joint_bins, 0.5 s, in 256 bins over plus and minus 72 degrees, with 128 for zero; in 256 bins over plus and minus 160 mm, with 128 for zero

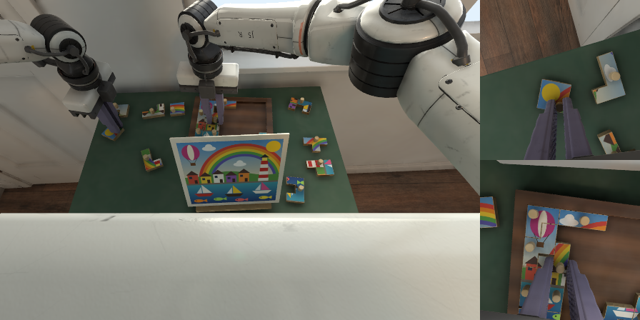R joints 87 -10 -108 49 -81 75 61, 521 69 39, 0 0 -100, -5 -100 0, 20. L joints 96 48 -120 87 -91 69 123, 504 349 26, 2 12 -99, 100 -9 0, 10. Torso joints 331. Base. Head 0 62. Camera 134 0 521, 47 0 -88, 0 -100 0

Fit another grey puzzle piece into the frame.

131 130 129 131 129 130 129 36 131 129 129 130 129 132 127 0 128 128 128 128 128 128
